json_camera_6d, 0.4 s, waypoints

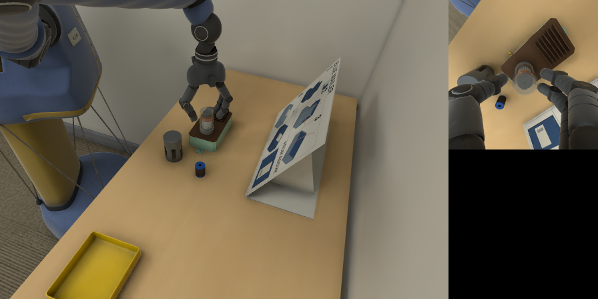R -57 -114 938, -5 72 69, 91 -25 32, 57, tips 0 -40 176, 15 40 178, -15 39 178. Base. Camera 686, 5 -72 -69
{"arm": {"position": [-0.057, -0.114, 0.938], "rotation": [-0.405, -0.648, 0.645, 0.913, -0.251, 0.321], "gripper": 0.057, "thumb": [0.000, -0.040, 0.176], "index": [0.015, 0.040, 0.178], "middle": [-0.015, 0.039, 0.178]}, "base": [0.000, 0.000, 0.000]}

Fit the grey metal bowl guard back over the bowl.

{"arm": {"position": [-0.056, -0.123, 0.928], "rotation": [-0.406, -0.647, 0.645, 0.913, -0.251, 0.322], "gripper": 0.063, "thumb": [0.000, -0.044, 0.176], "index": [0.015, 0.042, 0.178], "middle": [-0.015, 0.042, 0.178]}, "base": [0.000, 0.000, 0.000]}
